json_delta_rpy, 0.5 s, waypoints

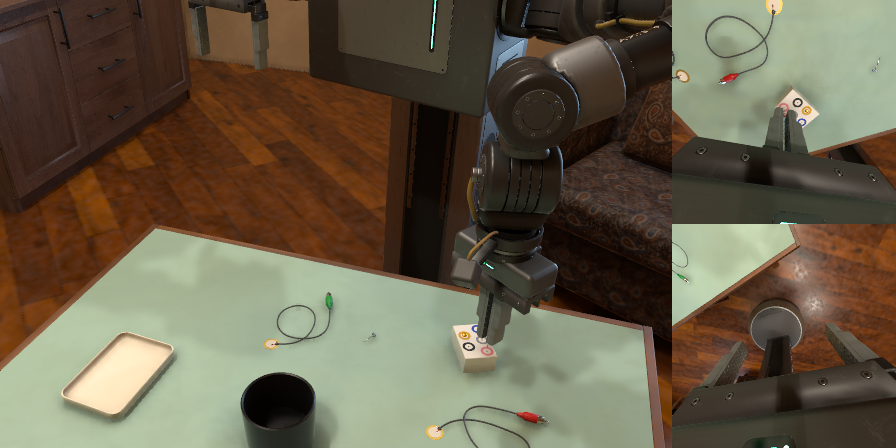R 353 -158 1070, 0 0 -100, 0 -100 0, 110. L 481 356 859, 0 0 -100, -34 -94 0, 5. Base. Camera 1051 525 1371, -69 -48 -54, -57 82 0

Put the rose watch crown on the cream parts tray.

{"right": {"position": {"x": 0.1, "y": 0.0, "z": -0.1}}, "left": {"position": {"x": 96.7, "y": -129.8, "z": 36.7}, "rotation": {"roll": -3.9, "pitch": -10.3, "yaw": 0.0}, "grip": 0.05}, "base": {"forward": 0.2, "left": 0.0, "turn_left": 0.0}}
